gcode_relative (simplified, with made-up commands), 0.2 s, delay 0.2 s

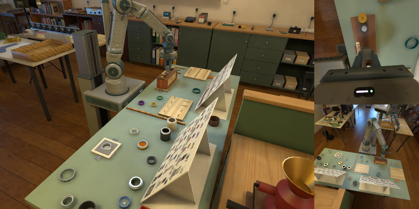R 317 288 143, -1 12 -99, 100 -2 -1, 25. Base. Camera 796 -965 680, -34 77 -54, 91 42 2

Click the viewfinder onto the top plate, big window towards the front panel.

G91 G1 X0.2 Y0.1 Z-0.8 A-0.1 B0.2 C-0.1 S0.2
